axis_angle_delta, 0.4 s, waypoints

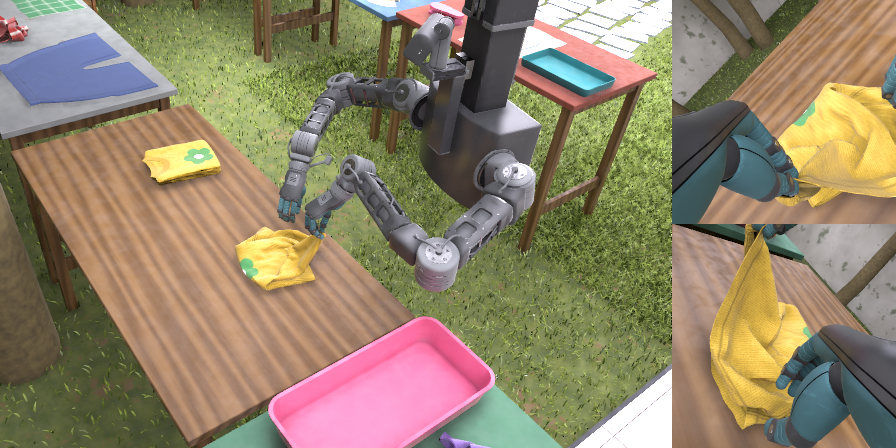R 449 -208 75, 3 3 -100, 70 71 4, 33, tips 15 23 124, 21 70 125, 4 71 125, -12 71 122. L 459 -14 167, -5 1 -100, -99 16 6, 0, tips 16 -40 125, 21 -51 126, 9 -53 126, -12 -47 122. Base. Camera 1093 1228 1335, -37 -68 -63, -90 44 6

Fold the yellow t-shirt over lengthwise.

right position: -0.1 0.3 -4.3; rotation: -0.95 0.16 -0.28 0.2; gripper: 3.2; thumb: 0.0 0.0 0.0; index: 0.0 0.0 0.0; middle: 0.0 0.1 0.0; ring: 0.0 0.0 0.0
left position: 0.0 0.0 0.0; thumb: 0.6 -4.5 -2.8; index: -0.3 2.8 -1.5; middle: -0.4 1.4 -0.8; ring: 0.0 -0.1 0.0
base: 0.0 0.0 0.0
